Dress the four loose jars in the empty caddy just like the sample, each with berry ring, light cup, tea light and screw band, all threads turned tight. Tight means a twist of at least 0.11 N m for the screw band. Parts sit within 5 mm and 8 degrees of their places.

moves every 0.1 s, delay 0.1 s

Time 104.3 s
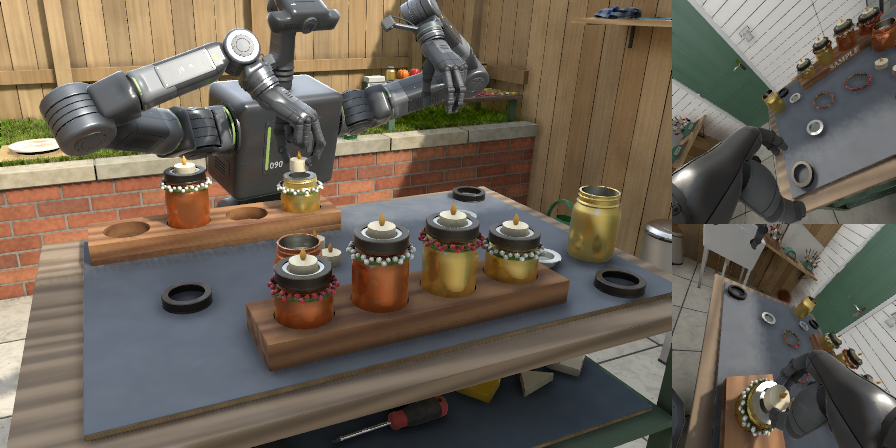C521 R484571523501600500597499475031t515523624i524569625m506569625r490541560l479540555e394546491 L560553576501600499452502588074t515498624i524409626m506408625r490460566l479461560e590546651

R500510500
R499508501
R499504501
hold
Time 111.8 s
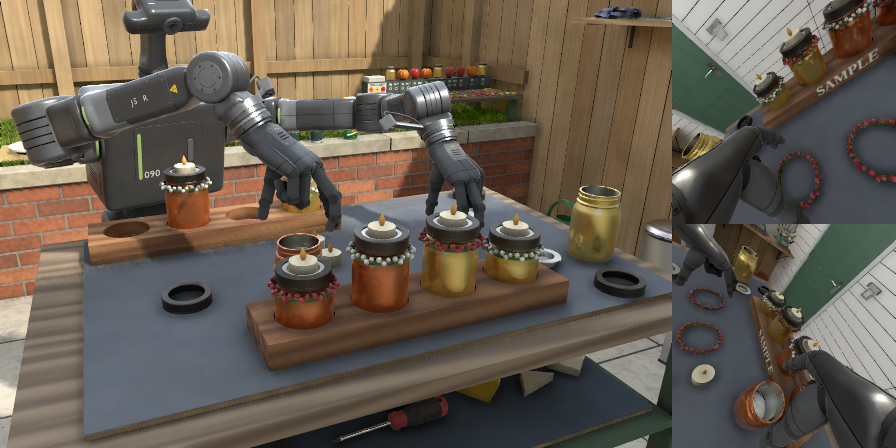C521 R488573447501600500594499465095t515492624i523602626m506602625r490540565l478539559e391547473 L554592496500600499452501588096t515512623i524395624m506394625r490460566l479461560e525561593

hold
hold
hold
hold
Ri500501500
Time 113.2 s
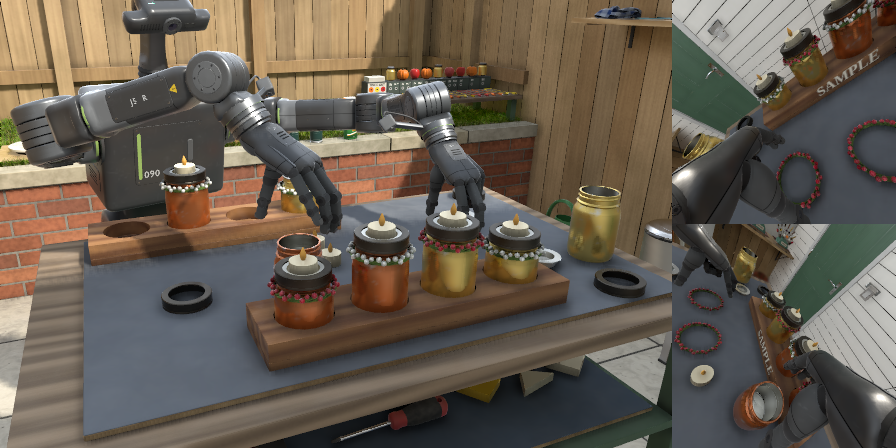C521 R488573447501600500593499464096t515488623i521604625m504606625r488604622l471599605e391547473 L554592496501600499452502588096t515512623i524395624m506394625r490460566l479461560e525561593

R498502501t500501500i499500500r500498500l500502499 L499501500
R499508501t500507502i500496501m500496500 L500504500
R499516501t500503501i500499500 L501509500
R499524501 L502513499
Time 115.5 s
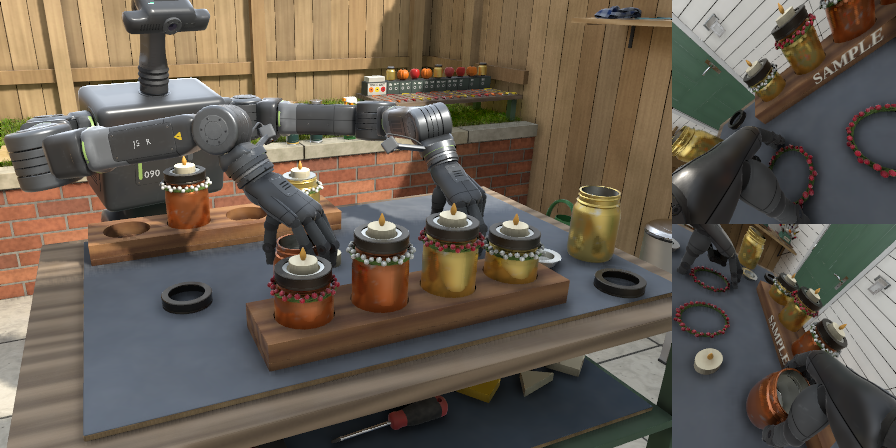C521 R488591448501600500593499464074t515502624i521592625m504591625r488591622l472594608e389556470 L556602496501600498451502587096t515512623i524395624m506394625r490460566l479461560e525566594

Rt500514501i500492501m500497500l500495501
Rt501528499i500486501m500495500
R498498500t502535496i499482500m500492499
R499493500i499481499m500491499e500494502
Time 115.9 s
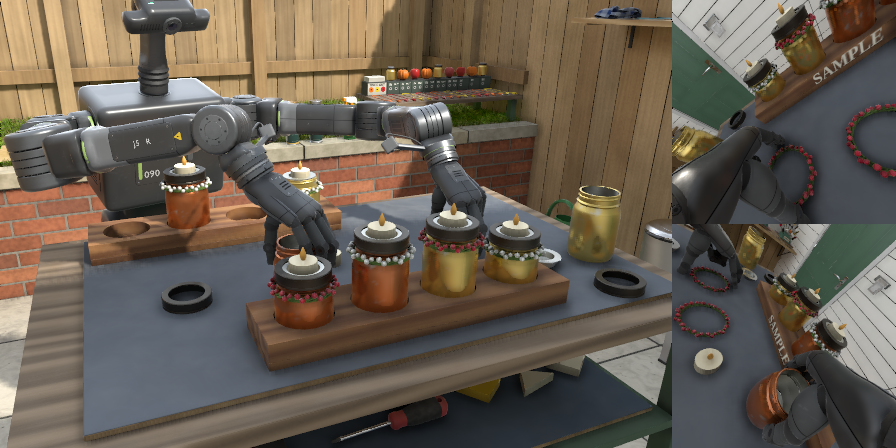C521 R488591448501600500593499464071t515504625i521590626m504590625r488585622l472587609e389556470 L556602496501600498451502587096t515512623i524395624m506394625r490460566l479461560e525566594

R497486501500501499500t502531496i499480499m500490499
R489477506500505499500m501489499 Lm501499500
R479472511500510500500
R469473517500515500500 Lm501499500
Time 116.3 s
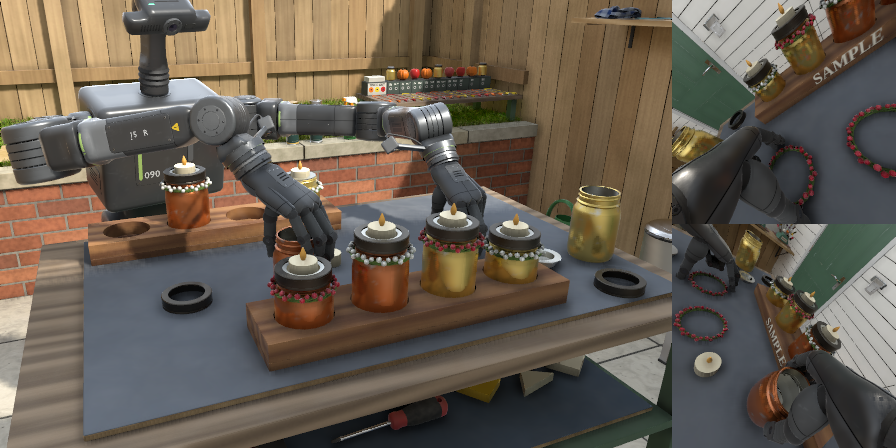C521 R487587449502600500592498462070t515506625i521591625m504591625r488585622l472587609e387553469 L556602496501600498452502587096t515512623i524395624m506394625r490460566l479461560e525566594

R462476521500518500500
R458478523500519500500
R458478522500520500500e473478500
R459479522501520500500e476478502
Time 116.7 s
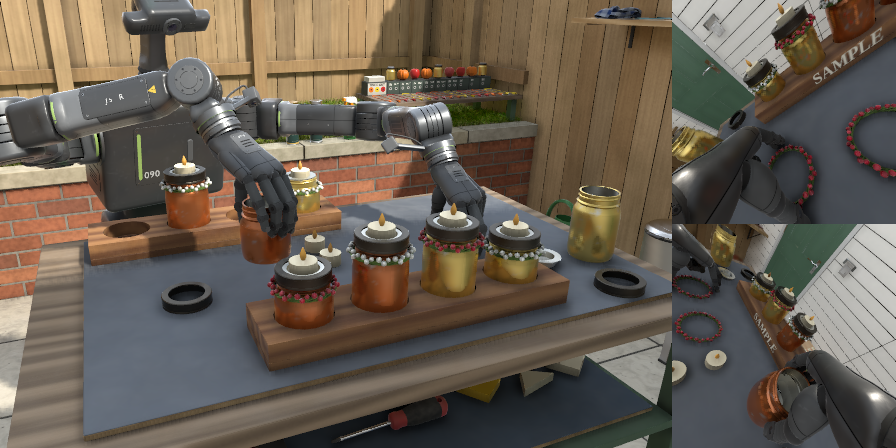C521 R473577456502600499581498441070t515506625i521591625m504591625r488585622l472587609e374545467 L556602496501600498452502587096t515512623i524395624m507393625r490460566l479461560e525566594

R459479523501520501500e480480504
R458480524501520501500e481482505 Le500500499
R459480523501520501500e483482506
R460477522500519500500e484481507
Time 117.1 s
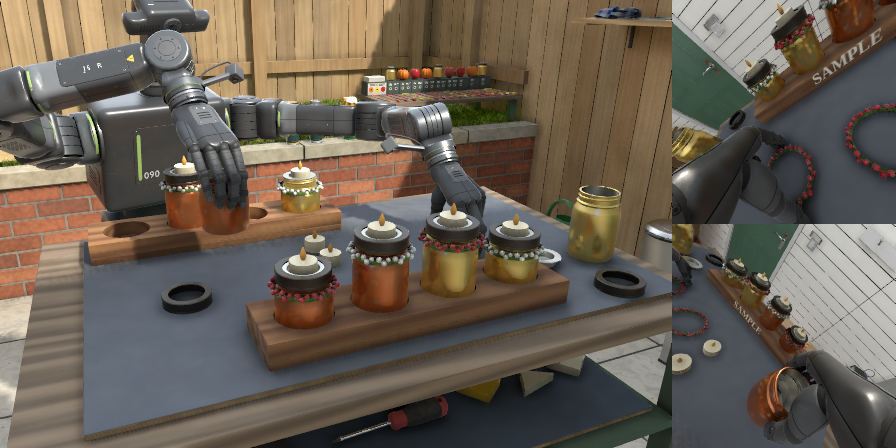C521 R456569466501600499561498420070t515506625i521591625m504591625r488585622l472587609e364537468 L555602496501600498452502587096t515512623i524395624m507393625r490460566l479461560e525566594

R459479523500520501500e487482508 Lm499501500
R458478523500520501500e486478511 L499499501
R459479523501520501500e482472516
R460479523501519501500e478464523
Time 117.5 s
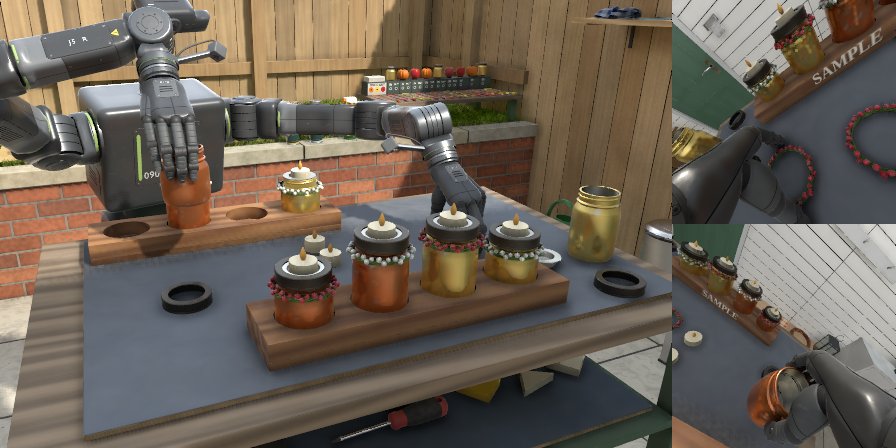C521 R440561474501600498536498407070t515506625i521591625m504591625r488585622l472587609e357529472 L555602496501600498452502588096t515512623i524395624m507393625r490460566l479461560e525566594

R459479524501520501500e480469522
R459478523501520501500e483478518
R459481523501520501500e486484515
R460490522501519501500e485486514
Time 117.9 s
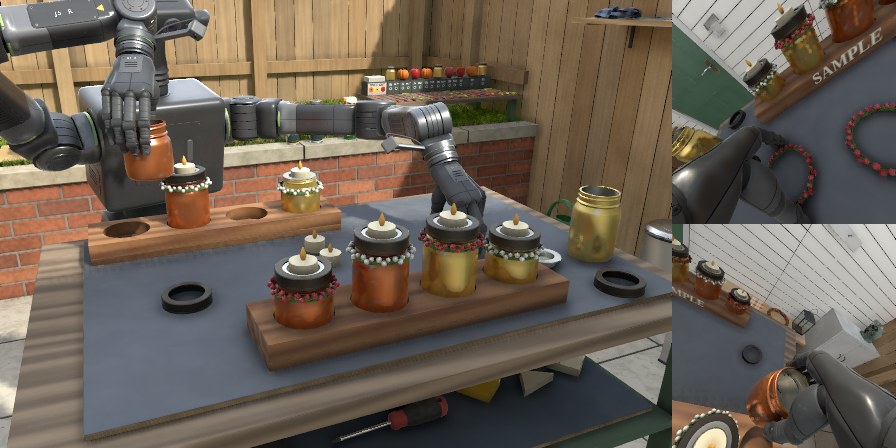C521 R423553484501600498508498400070t515506625i521591625m504591625r488585622l472587609e348517480 L555602496501600498452502588096t515512623i524395624m506393625r490460566l479461560e525566594

R463502521500518501500e483487514
R475525514500512501500e489496506
R488544507501506501500e499507495 Lm500500501
R497553502e506513487
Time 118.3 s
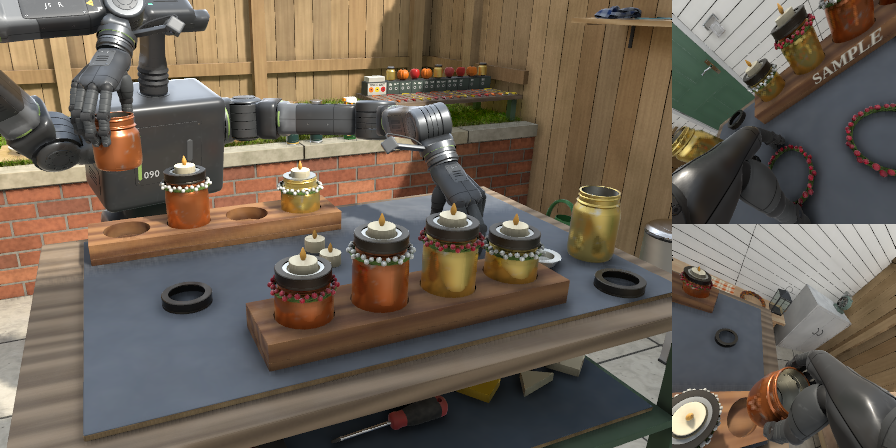C521 R409554491500600497484498401070t515506625i521591625m504591625r488585622l472587609e341513485 L555602496501600498452502588096t515512623i524395624m506394625r490460566l479461560e525566594

R499547501e509512487
R499535501e508509490 Lm500499500
R499521501
R499509501
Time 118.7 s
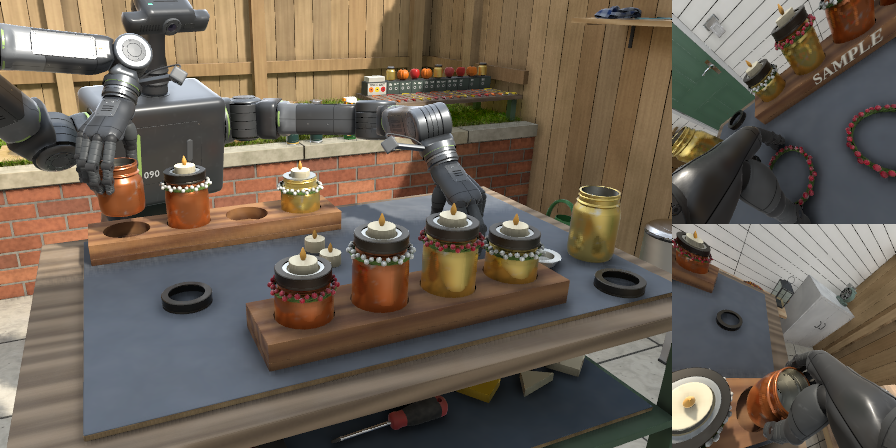C521 R408574492499600499482499402070t515506625i521591625m504591625r488585622l472587609e344517480 L556602496501600498452502587096t515512623i524395624m506395626r490460566l479461560e525565594

hold
Lm500498500
Lm500498499
hold
R499502499503500498500
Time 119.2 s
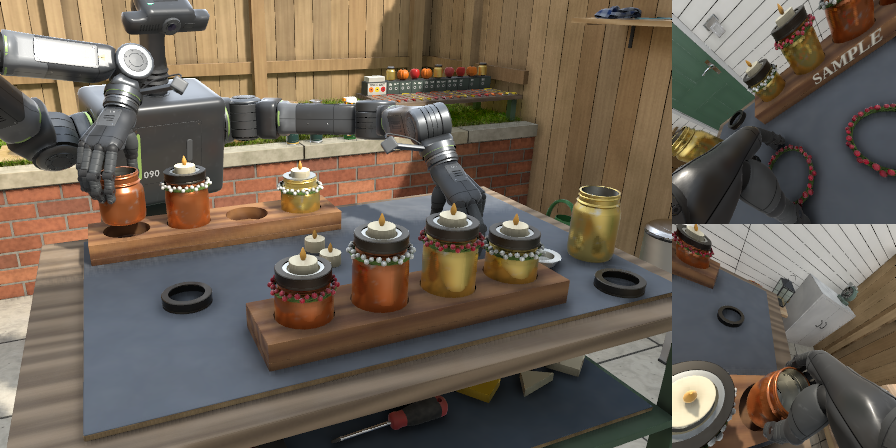C521 R408577492499600499483499402070t515506625i521591625m504591625r488585622l472587609e345518479 L555602496501600498452502587096t515512623i524395624m506394625r490460566l479461560e525566594

R499505498506500496500
R498509497508500497500
R498509497508500498500 L499499500
R499508498
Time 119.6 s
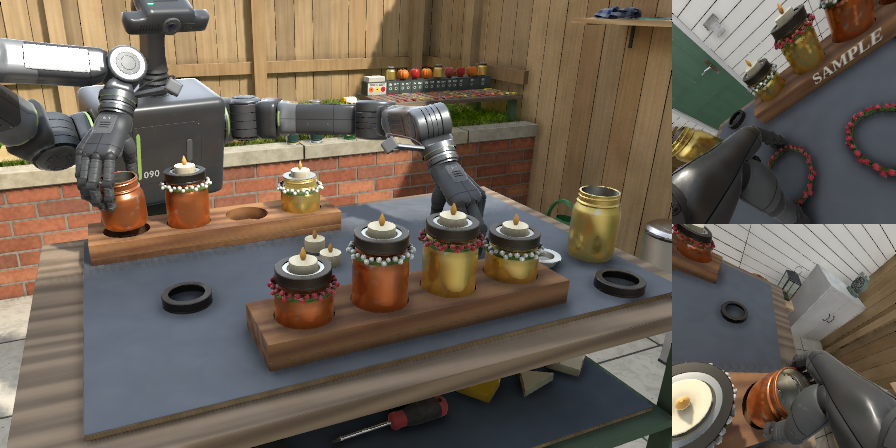C521 R408580491503600508483508402070t515506625i521591625m504591625r488585622l472587609e342522477 L555602496501600499452502587096t515512623i524395624m506393625r490460566l479461560e525566594

R499506499
R499504500 Lm500499501
R499502499
R499501499
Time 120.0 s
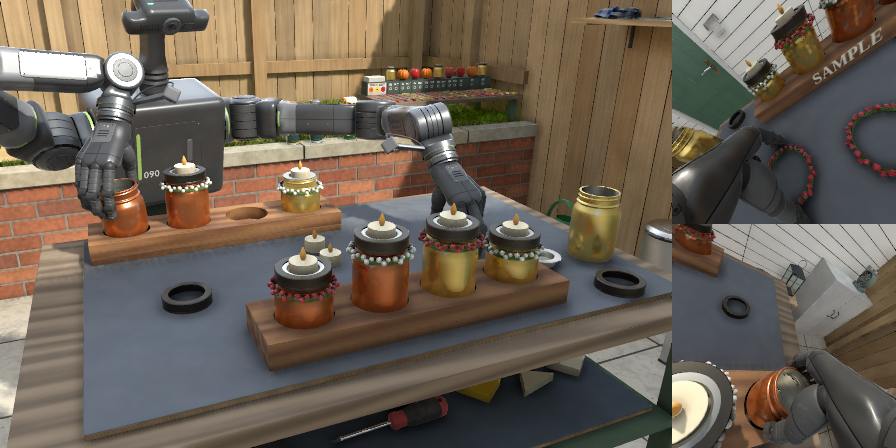C521 R408582491504599510483511402070t515506625i521591625m504591625r488585622l472587609e340524476 L555602496501600498452502588096t515512623i524395624m506393625r490460566l479461560e525566594

R499501500499500500500 Lm501500500
R499502502496500500500
R500503504494500501500
R500505505493500501500
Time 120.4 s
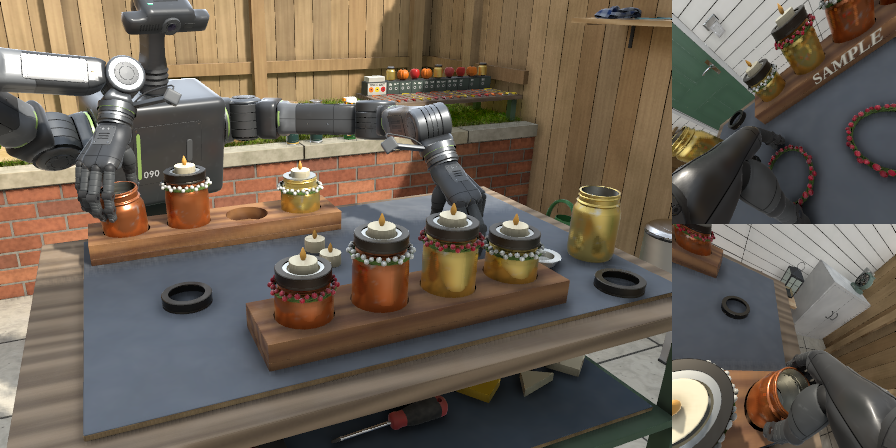C521 R408584491504600507483507402070t515506625i521591625m504591625r488585622l472587609e341524476 L556602496501600498452502587096t515512623i524395624m506393625r490460566l479461560e525566594

R500506505494500501500
R500506504496500501500
R500506503497500501500
R499505502
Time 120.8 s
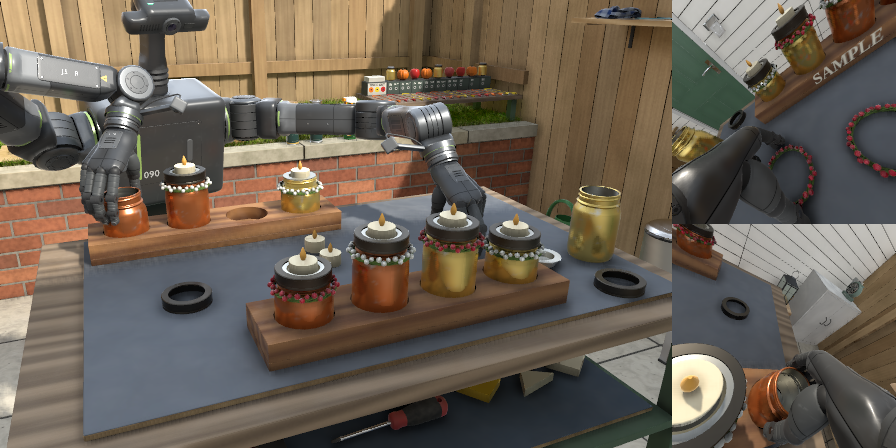C521 R408587492502600499483500402070t515506625i521591625m504591625r488585622l472587609e347522476 L556602496501600498451502587096t515512623i524395624m507393625r490460566l479461560e525566594

R499503501
hold
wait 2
R499500500t500516499i499490500m500495499 L499498500t500495501i500505501m500505500
R499501500t500501500i500500501m500500501 L499497500
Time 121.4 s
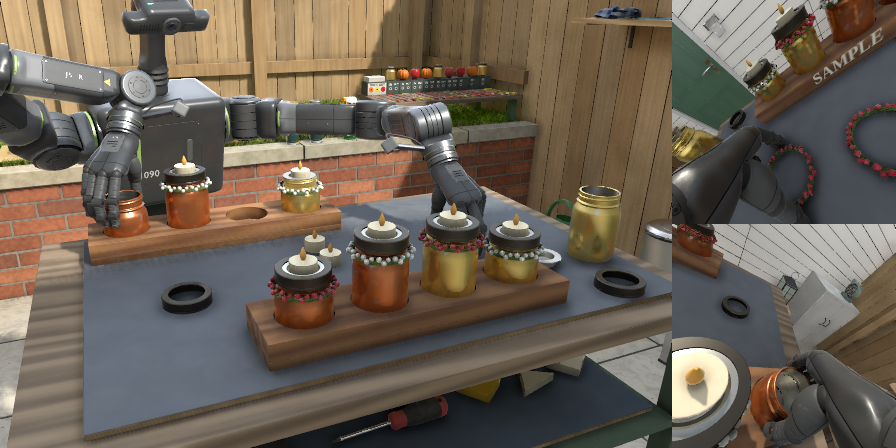C521 R408588492501600499483499402070t515506625i521591625m504591625r488585622l472587609e348522476 L556602496501600498452502587096t515512623i524395625m507393625r490460566l479461560e525566594

Rt500499500i500501500m500501500r500501500l500501500 L499496500i500505500
Rt500499500i500501500m500502500r500502500 Lt500493501i500505500m500505500
Rt500499500i500502500m500502500r500503500l500502500 Lt500494500i500505500m500505500
R499499501t500498500i500503500m500503500r500504500l501501500 Lt500494500i500505500m500505500
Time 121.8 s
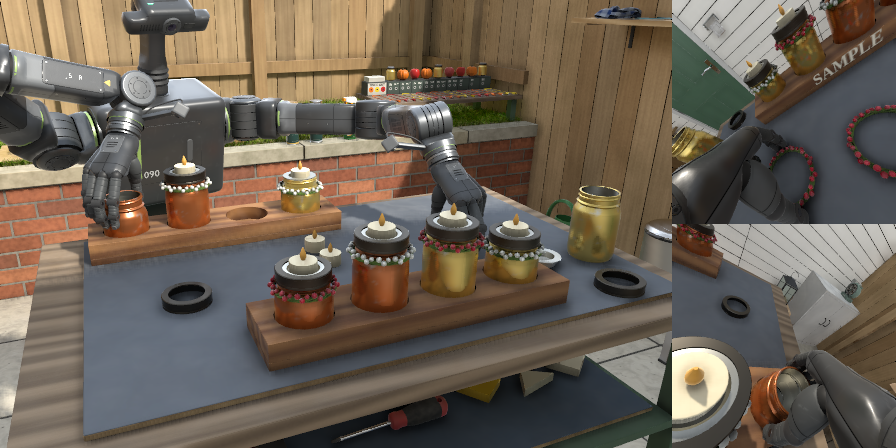C521 R408588492501600499483499402075t515503625i521593625m504593625r488587622l472588609e348522476 L556602496501600499452501587089t515505624i524402625m507400625r490460566l479461560e525565593

R499493501t500490500i500508500m500508500r500512500l500509497 Lt500501500i499500500m500505500
R499485501i500506500r500511500l500511495 Lt500496501i499502500m500501500
R498475500r500510500 Lt500491501i499503501m500501500r500500499l500500499
R498467499e487489510 Lr500500497l500500497
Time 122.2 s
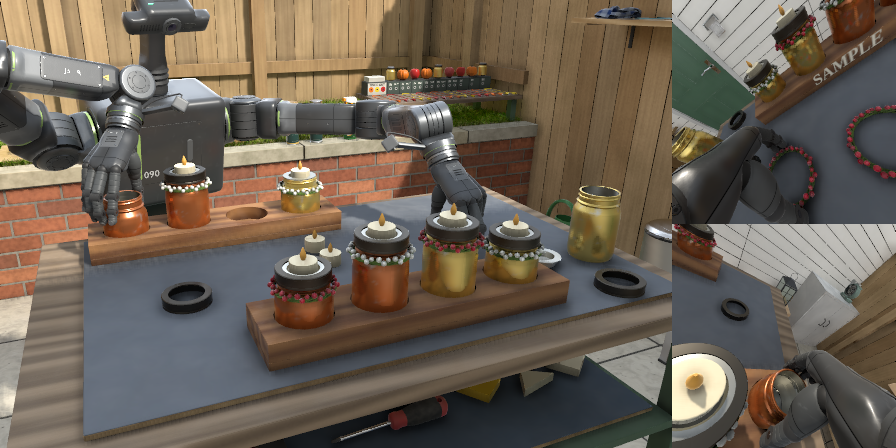C521 R408585492501600499483499402092t515494625i521601625m504600626r488598622l473597606e348521477 L556601496501600499452501588087t515505624i524403625m506403625r490460566l479461560e525565593

R497460495 Lt500493501i500504501m500502500
R495458488 Li500505501r500500497l500500497
R491460474 Lr500499498l500499498
R487465461 L499498500
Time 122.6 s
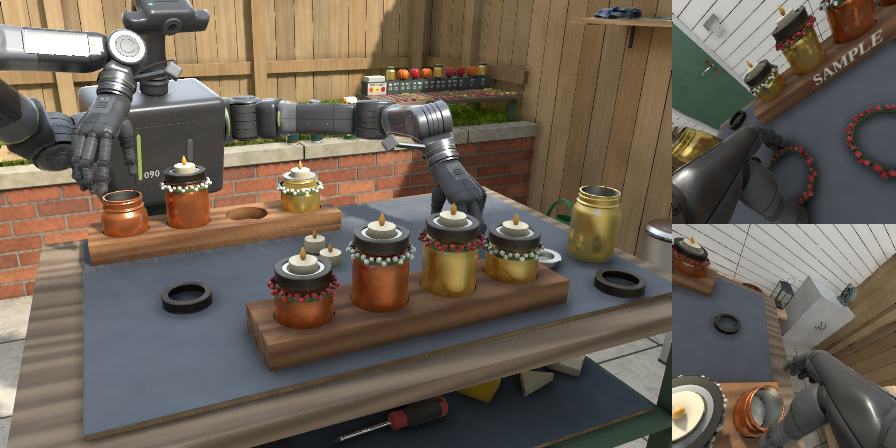C521 R407569489502600499483499402093t515493624i521601626m504601625r488601622l473597606e341518480 L556601496501600499452502588086t515504624i524403625m506402625r490460562l479461556e525565594

R484473453 L498493500
R483479449500500501500 L496487500500501500500
R483484447e480515498 L487481500500502500500
R483487447499500501500 L475478500500503500500
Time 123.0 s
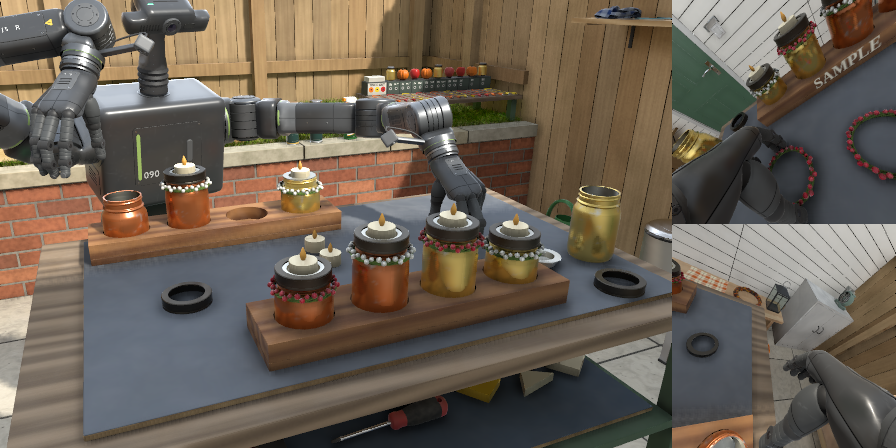C521 R401558469501600500483500401093t515493624i521601626m504601625r488601622l473597606e330524479 L555598496500600499452501588086t515504624i524403625m506402625r490459561l479460555e525564593

R484489449 L462475500500504500500
R486492455 L453475500500506500500
R490494467 L448477499500507500500e499488500
R493495479 L447478499500506500500
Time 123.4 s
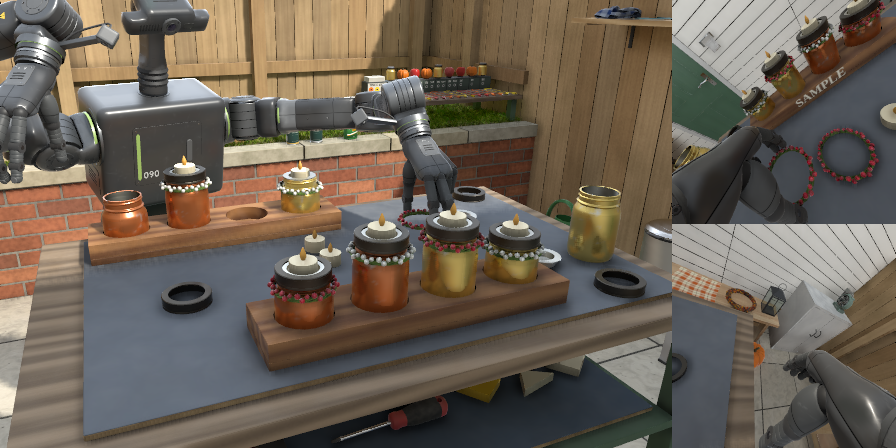C521 R395554449500600500483500401093t515493624i521601626m504601625r488601622l473597606e324530478 L539589495501600498458502591086t515504624i524403625m506402625r490459561l479460555e525561595

R497497491 L446479500500506500500
L446479500500507500500
L447480499501507501500
L446480499501507501500e494486485
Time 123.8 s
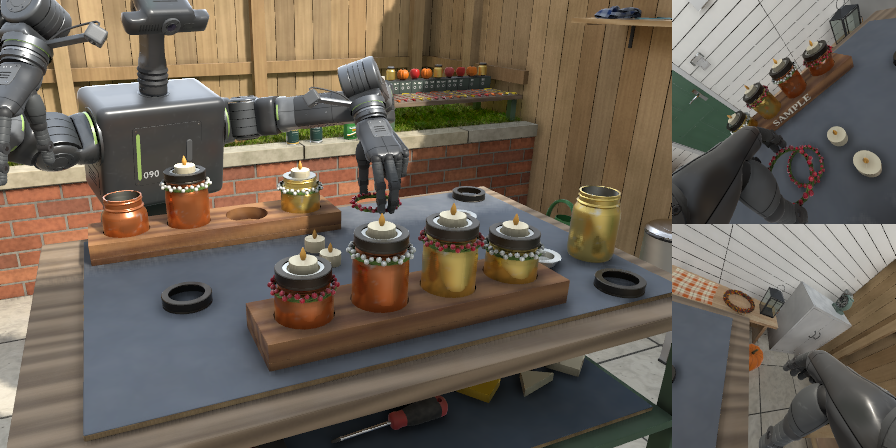C521 R394553445500600499483499401093t515493624i521601626m504601625r488601622l473597606e323531478 L517581495501600498467502594086t515504624i524403625m506402625r490459561l479460555e524556593

L447481499500506501500e493485484
L447480500500506500500e492484484
L447480500500506500500
L447479499500507500500
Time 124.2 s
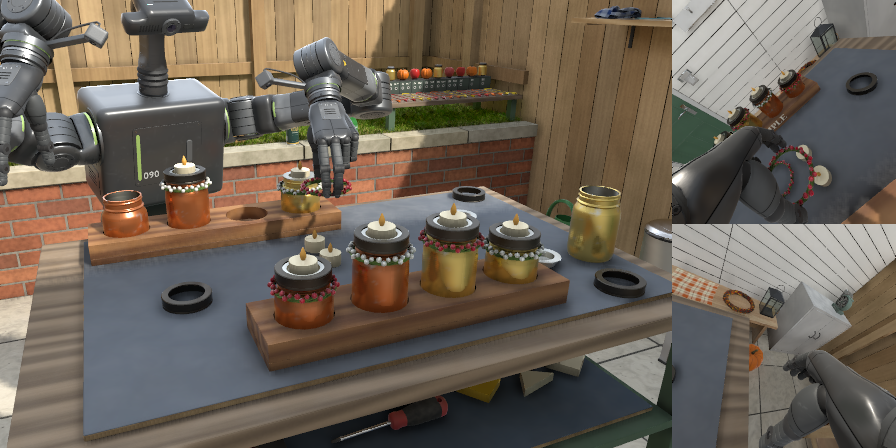C521 R394554445500600499483499401093t515493624i521601626m504601625r488601622l473597606e323531478 L495573494501600499476501597086t515504624i524403625m506402625r490459561l479460555e522551587

R500499501 L447480499500507501500
L447480499500507501500
L448480500500506500500e483480478
L447480500500506500500
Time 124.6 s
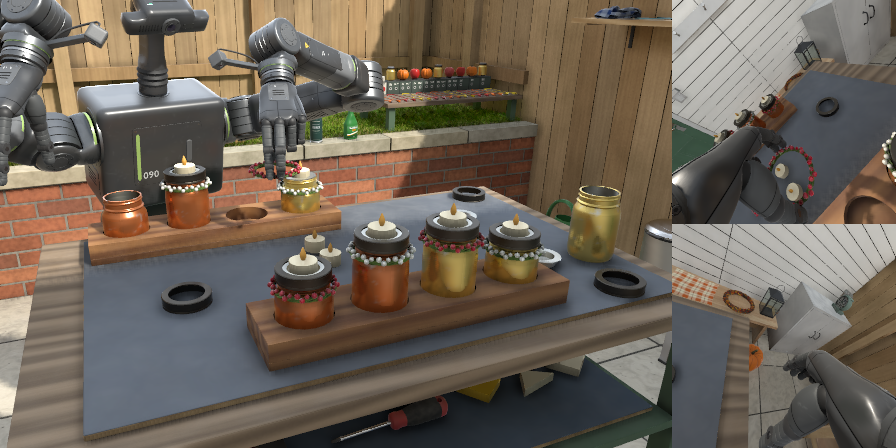C521 R394554445500600499483499401093t515493624i521601626m504601625r488601622l473597606e324531478 L472565493500600499485501599086t515504624i524403625m506402625r490459561l479460555e516544578

L447480500500507500500
L447481500500507501500
L448480500500506501500
L448480500500506500500t502494501i499504500r499500499l500500499
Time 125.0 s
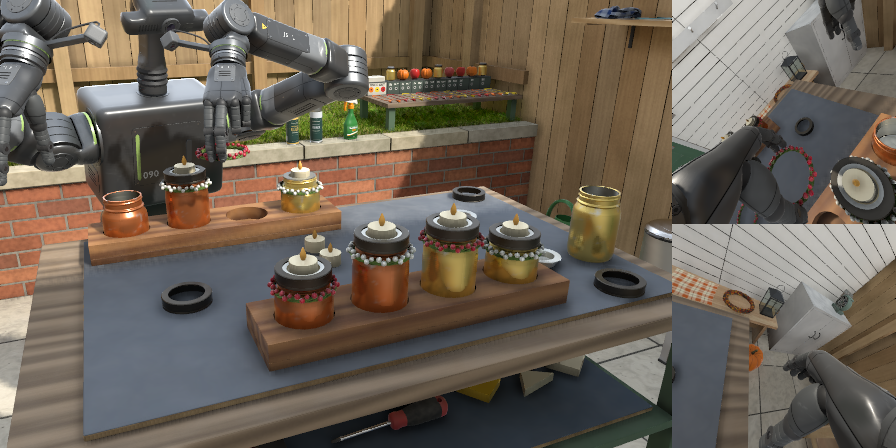C521 R394554445500600499483499401093t515493624i521601626m504601625r488601622l473597606e324531478 L450557492500600499494501600086t515504624i524403625m506402625r490459561l479460555e507536568

L448482500499507500500e470482479
L446486500499507500500e468483480
L445493500500507501500e467487479
L446503500500507501500t499494501
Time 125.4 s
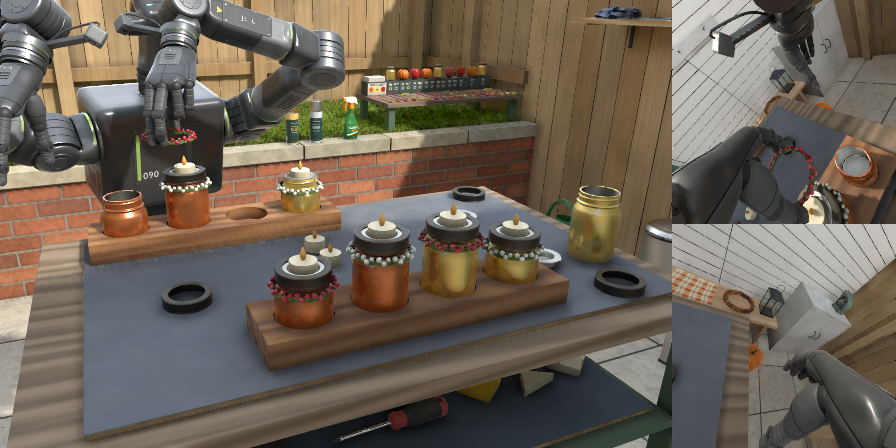C521 R394554445500600499483499401093t515493624i521601626m504601625r488601622l473597606e324531478 L428551492500600498504502600086t516504624i524403625m506402625r490459560l478460554e495528559

L453519500500506500500
L462534501499504500500
L475542501499503501500
L487542501
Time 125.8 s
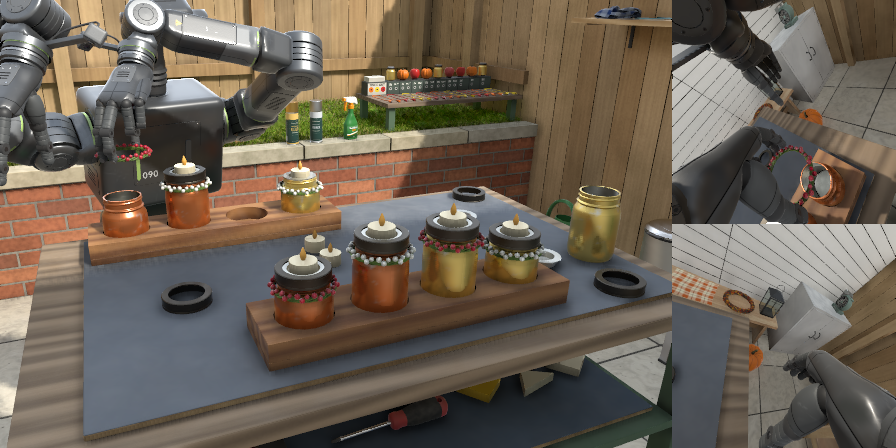C521 R394554444500600499483499401093t515493624i521601626m504601625r488601622l473597606e324531478 L410561491500600498511502599086t515504624i524403625m506402625r490459560l478460554e484528550

L495532501500501500500e501513493
L498519502e500506497
Re500499501 L500508502
hold
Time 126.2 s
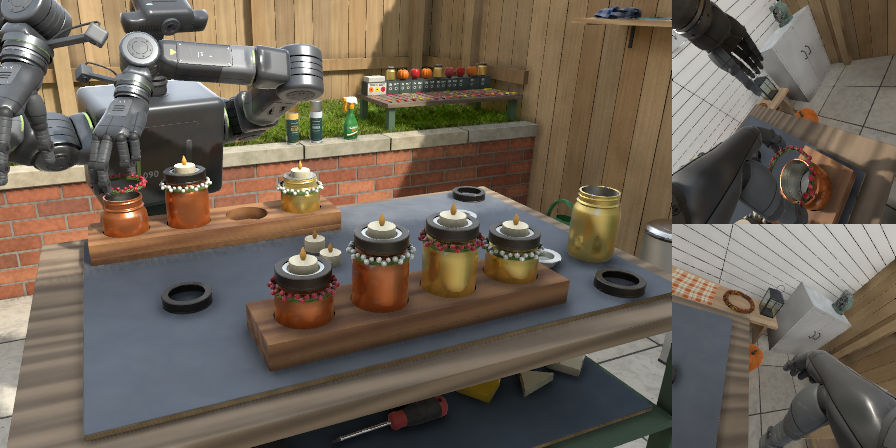C521 R394554445500600499483499401093t515493624i521601626m504601625r488601622l473597606e324531478 L407573491500600499513501599086t515504624i524403625m506402625r490459560l478460554e484533547

L501498501
hold
hold
hold
R501499502 L501499502
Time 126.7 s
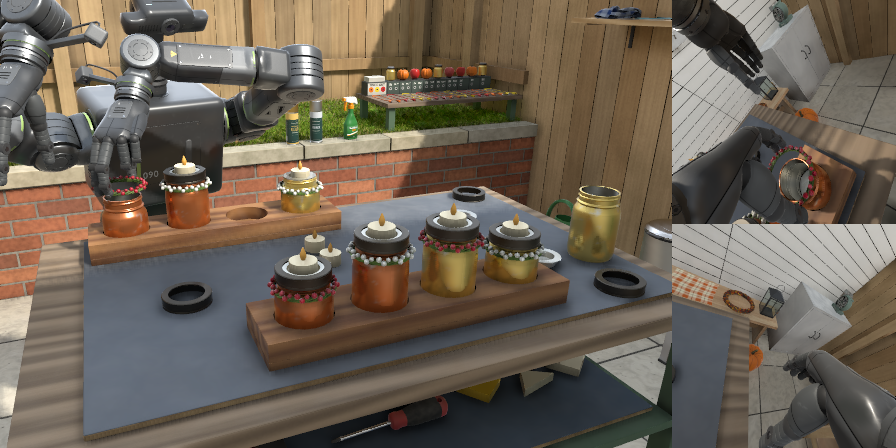C521 R394554444500600499483499401093t515493624i521601626m504601625r488601622l473597606e324531478 L408573491500600499513501599086t515504624i524403625m506402625r490459560l478460554e484534547

L502499502
R502498503 L502499502
R501498502
hold
hold
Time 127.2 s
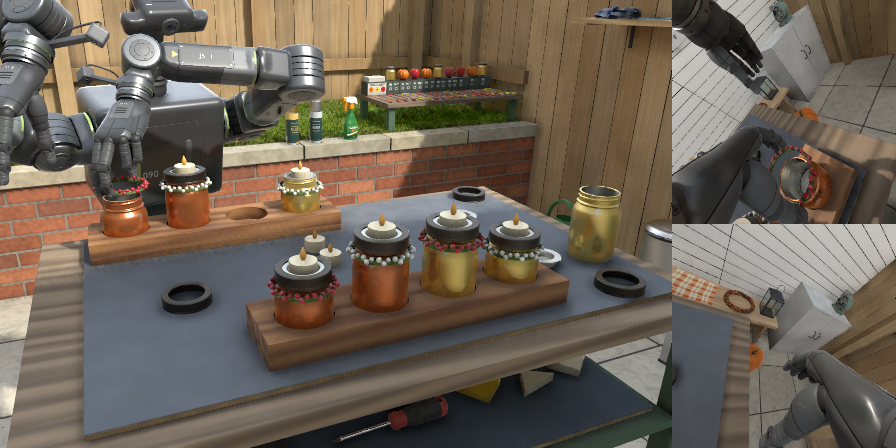C521 R394553445500600499483499401093t515493624i521601626m504601625r488601622l473597606e324530478 L408573491500600499513501599086t515504624i524403625m506402625r490459560l478460554e485534547

L500505502
L500512503
L500518503t499494501i500504501
L500519502
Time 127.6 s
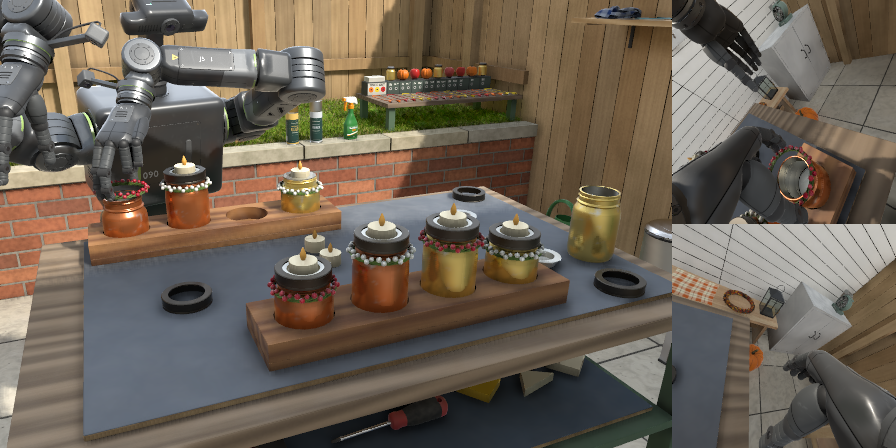C521 R394554445500600499483499401093t515493624i521601626m504601625r488601622l473597606e324530478 L408576491500600499513501599086t515504624i524403625m506402625r490459560l478460554e485535547

L500516501
L499511501
hold
L500501502
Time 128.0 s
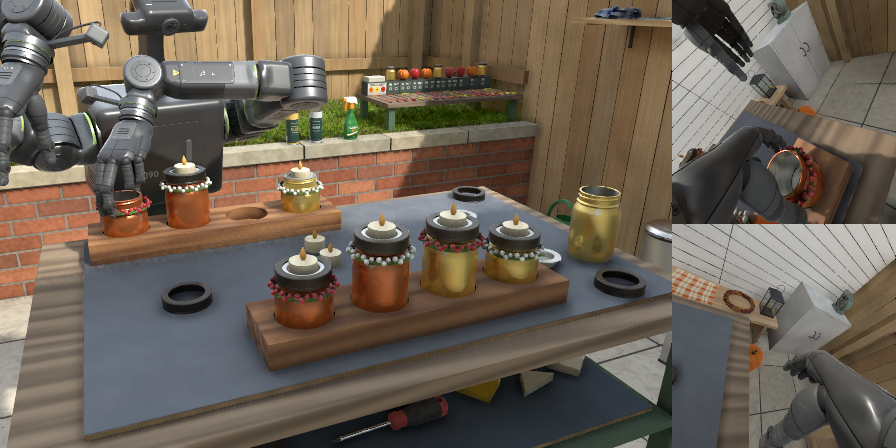C521 R394554445500600499483499401093t515493624i521601626m504601625r488601622l473597606e324530478 L408582491500600499513501599086t514504624i524403625m506402625r490459560l478460554e486538546

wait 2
Lt500495501i499503501
L501500501t500498500i500501500m500501500
Lt500501500i500499500m500499500
Lt500501500i500499500m500498500
Lt500502500i500498500m500498500
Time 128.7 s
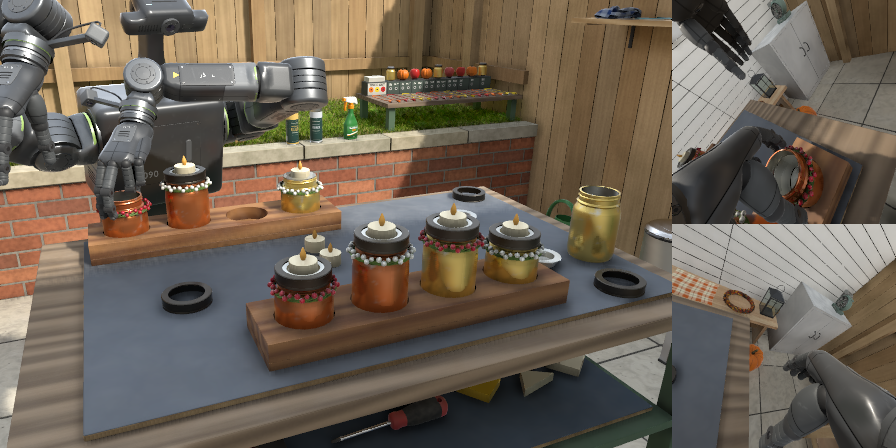C521 R394554445500600499483499401093t515493624i521601626m504601625r488601622l473597606e324530478 L408583492500600499513501599089t514506624i524401625m506401625r490459560l478460554e486539546

L500498501t500502500i500498500m500497500
L500492502t500505499i500498500m500494500r500500501l500500501
L500484502i500495499m500495500r500500502l500500502
L500474502r500500504
L502464502t501501500i500498500r500500504l500500502
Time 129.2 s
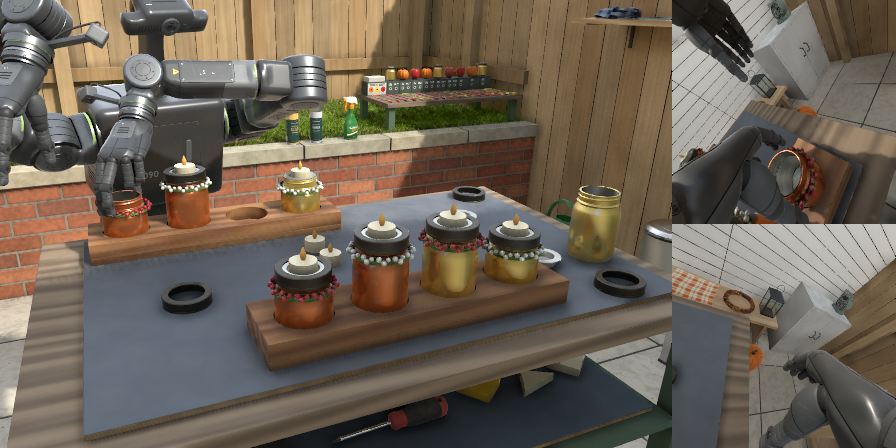C521 R394554445500600499483499401093t515493624i521601626m504601625r488601622l473597606e324530478 L408581492500600499513501599096t514510623i524398625m506396625r490459561l478460555e485538546

L511457504500499500500t501501500i500499500r500500502e500480511
L522453506500497500500r500500502l501500502
L536459509500495500500
L547471512500494500500
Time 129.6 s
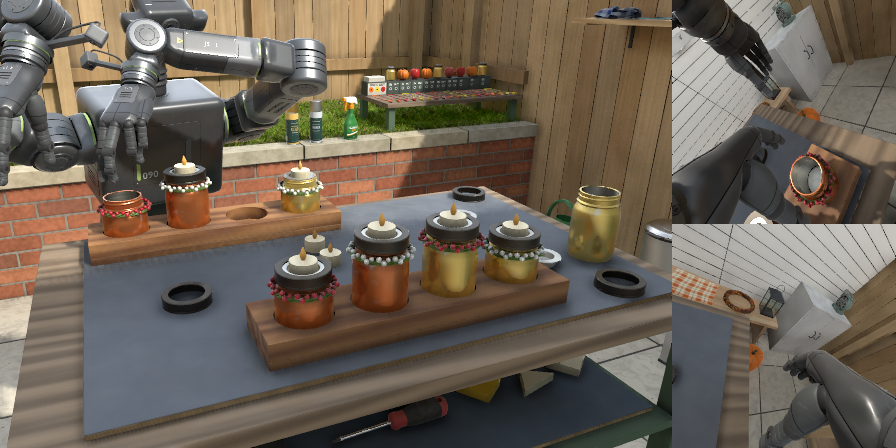C521 R394554445500600499483499401093t515493624i521601626m504601625r488601622l473597606e324530478 L412564493500600499511501599096t515511623i524395624m507395625r490459565l478460558e486530551

L554483514500494500500l500501501
L556492514500494500500
L557499514500493500500e534509532
L557502514500493500500e532510534
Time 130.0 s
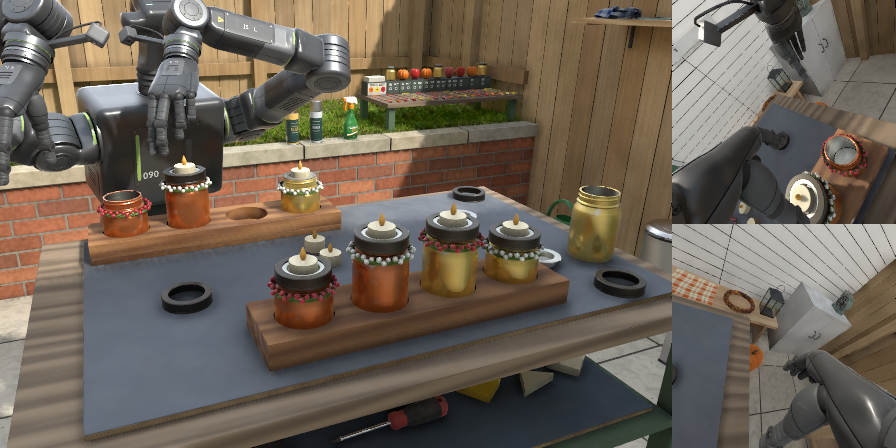C521 R394554445500600499483499401093t515493624i521601626m504601625r488601622l473597606e324530478 L433556497500600498502502600096t515511623i524395624m506395625r490459566l478461559e499531562

L556504515500493500500
L557505515500493500500
L556505514500493499500
L556505514500493499500
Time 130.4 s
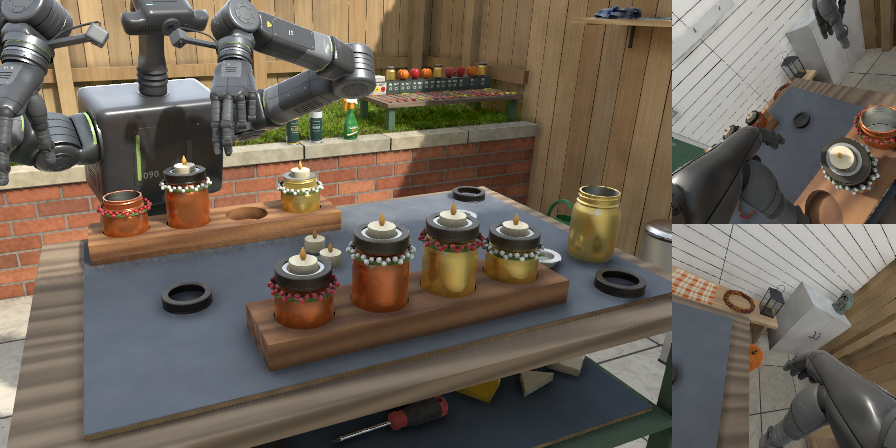C521 R394554445500600499483499401093t515493624i521601626m504601625r488601622l473597606e324531478 L457558503500600498492502600096t515511623i524395624m506395625r490459566l478461559e513537577

L557505514500493500500
L557505514500493500500e516514535
L557505514500493500500e513513535
L557504514500493500500e510513531
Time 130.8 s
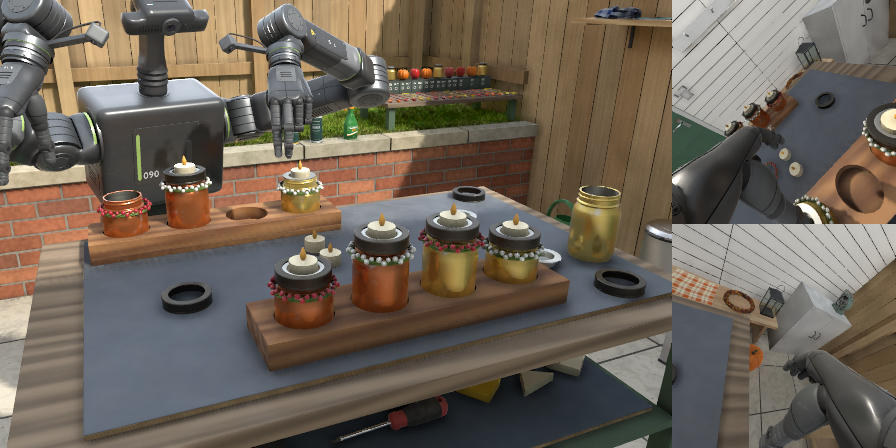C521 R394553445500600499483499401093t515493624i521601626m504601625r488601622l473597606e324531478 L480560508500600498482502598096t515511623i524395624m506395625r490459566l478461559e521544591

L556505514501493500500e509515529
L556505514500493499500e506512526
L556505514500493499500e505512525
L557504514500493499500e503509522
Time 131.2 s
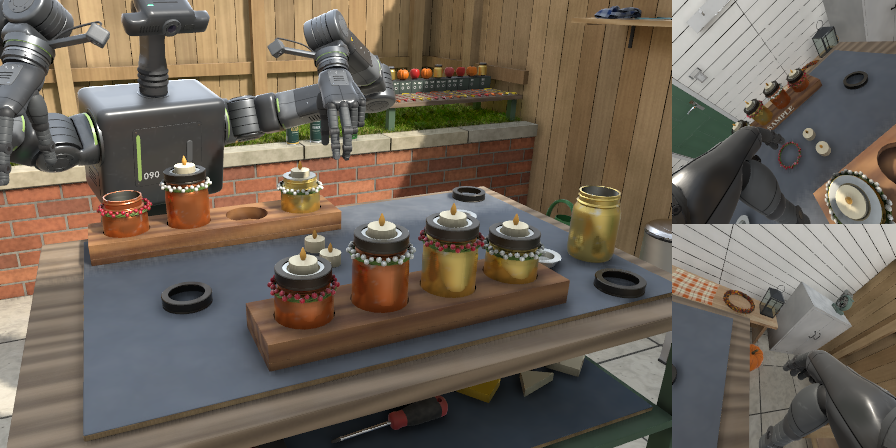C521 R395554445500600499483499401093t515493624i521601626m504601625r488601622l473597606e324531478 L504563514500600499472501596096t515511623i524395624m506395625r490459566l478461559e524549604

L556505514500493500500
L557505514500493500500
L557507514500493499500
L556507514500493499500
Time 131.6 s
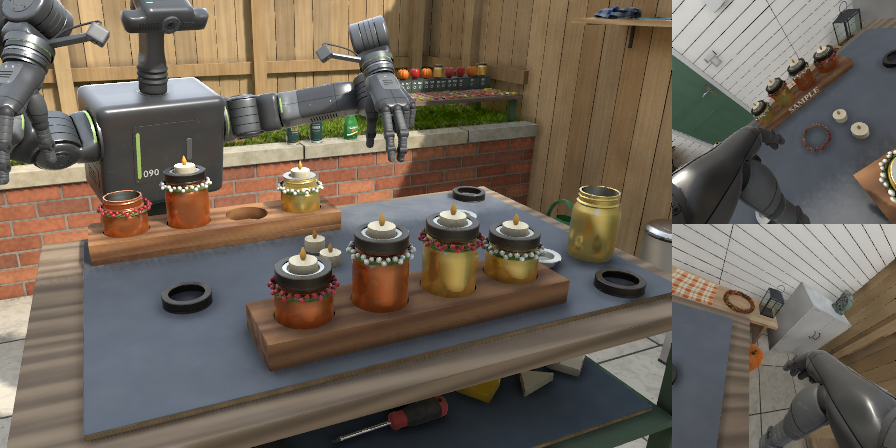C521 R394553445500600499483499401093t515493624i521601626m504601625r488601622l473597606e324530478 L527565519500600499463501593096t515511623i524395624m506395625r490459566l478461559e526553612

L554511514500494500500
L552516513500494500500
L548525512500494499500e501508507
L544533511500494499500
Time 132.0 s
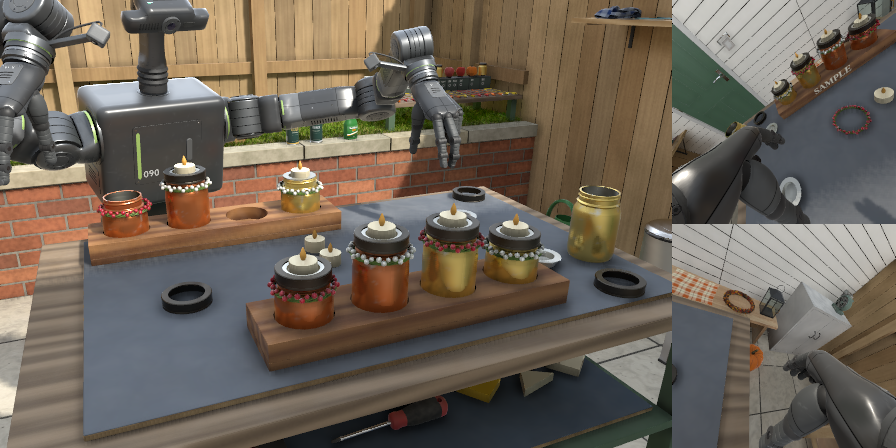C521 R395553445500600499483499401093t515493624i521601626m504601625r488601622l473597606e324530478 L550570525500600499455501589096t515511623i524395624m506395625r490459566l478461559e526557616

L533539508499496499500
L521539505499497499500
L509532503
L502520502
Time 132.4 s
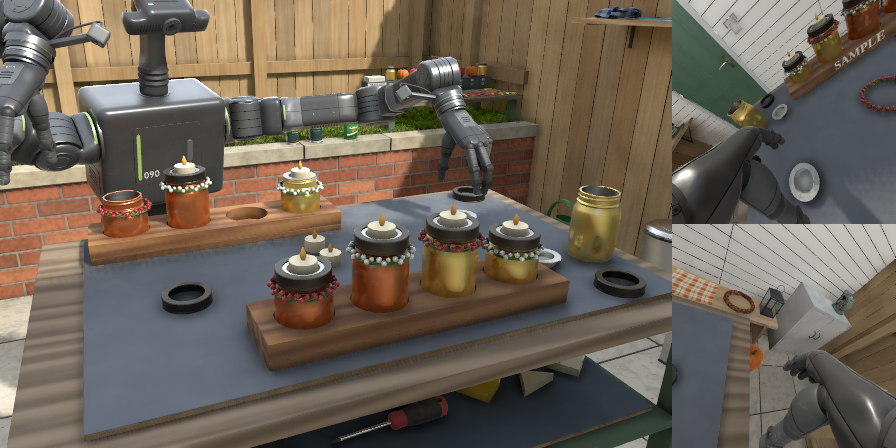C521 R395553445500600499483499401093t515493624i521601626m504601625r488601622l473597606e324531478 L565586528501600499449501586096t515511623i524395624m506395625r490459566l478461559e526562619

L499509501
hold
hold
hold
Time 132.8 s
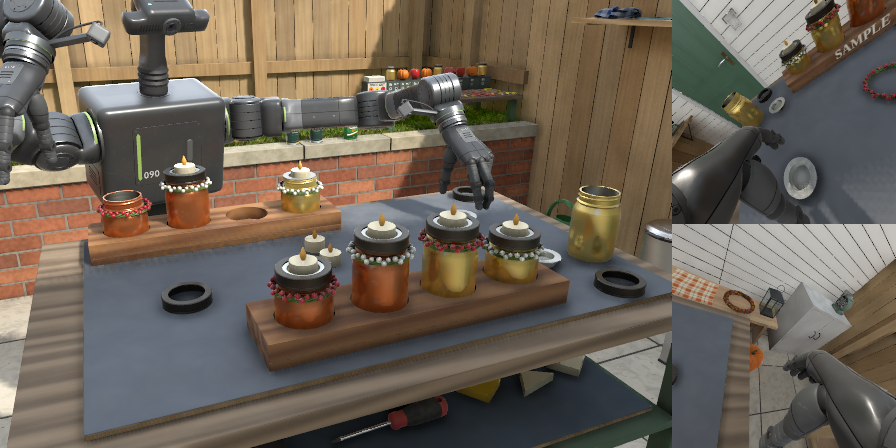C521 R395553445500600499483499401093t515493624i521601626m504601625r488601622l473597606e324530478 L566592528501600499449502586096t515511623i524395624m506395625r490459566l478461559e526565621

hold
hold
L497499500
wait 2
L499498500
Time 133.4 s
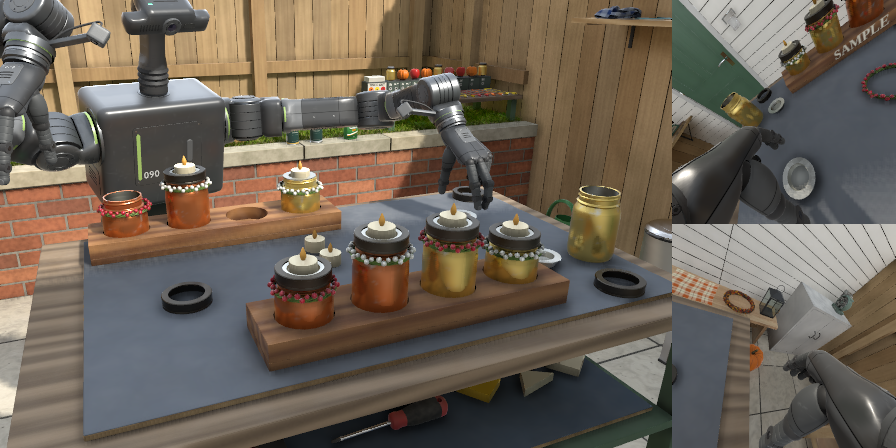C521 R395553445500600499483499401093t515493624i521601626m504601625r488601622l473597606e324530478 L566592528501600499449502586096t515511623i524395624m506395625r490459566l478461559e526565621

hold
L499499500t500493501i500506501m500503500
L500505500t500491501i500508501m500509500
L500511500t500492501i500507501m500511500
L500516501t500495500i500505500m500505500
L499516500i500501500l501500500
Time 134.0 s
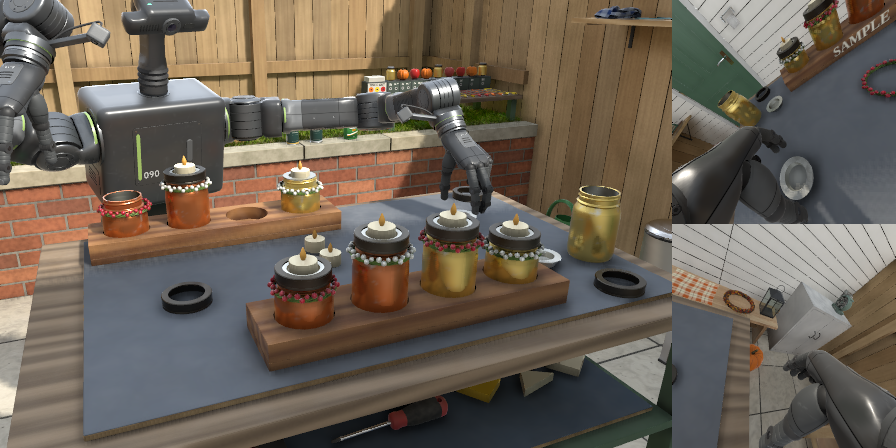C521 R395553445500600499483499401093t515493624i521601626m504601625r488601622l473597606e324530478 L566595528501600499449502586083t515502624i524403626m506404625r490459566l478461559e526565621

L499513501t500495500i500503500m500501500r500500498l501500499
L499508501t499500500i500501500r500501500l501500500
L500504501t500501500
Lr500500501
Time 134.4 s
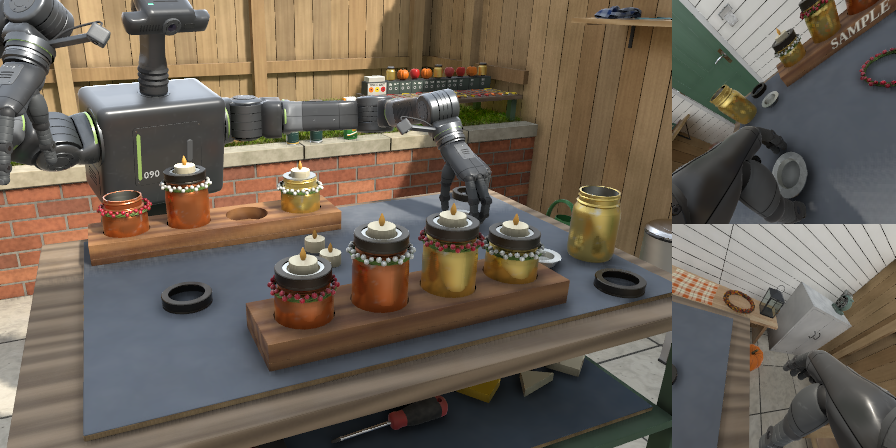C521 R395553445500600499483499401093t515493624i521601626m504601625r488601622l473597606e324530478 L566600528501600499449502586079t515499624i524406626m506405625r490460565l479461559e526567622

hold
hold
Lt500495500i500504500m500505500
hold
Lt500495500i500505500m500505500
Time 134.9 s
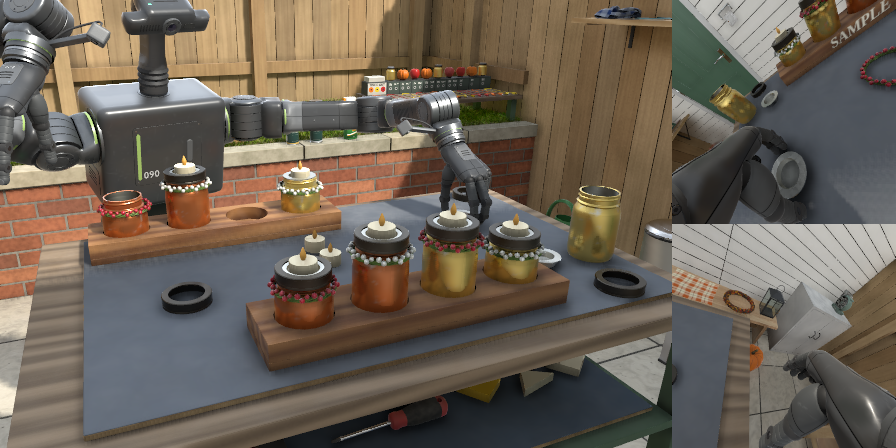C521 R395553445500600499483499401093t515493624i521601626m504601625r488601622l473597606e324530478 L566601528501600499449502586075t515498624i524408625m506408625r490460566l479461559e526568622

Lt500495500i500505500m500505500
Lt500495500m500505500
Lt500495500i500505500m500505500
Lt500495500i500505500m500505500
